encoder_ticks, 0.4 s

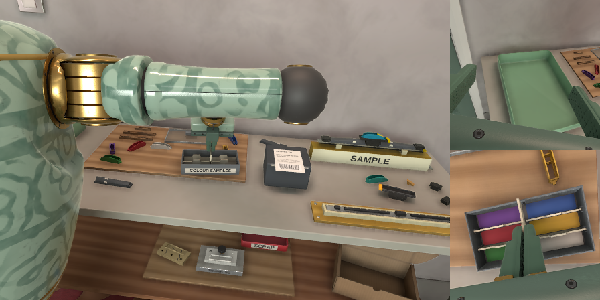R joints 85 101 -92 130 -131 63 21, 400 -436 79, 41 1 -91, -1 -100 -1, 1. L joints 13 48 53 143 -119 108 -35, 387 337 334, 77 -48 -41, -55 -83 -6, 110. Torso joints 250. Base. Camera -412 -395 522, 87 -9 -49, -8 -100 4
3013,3192,998,3527,554,2761,2291,1,2195,2593,2657,3674,693,3272,1645,110,250,0,0,2048

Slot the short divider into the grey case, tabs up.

2999,3183,980,3518,535,2733,2315,0,2195,2593,2656,3674,693,3272,1645,110,250,0,0,2048
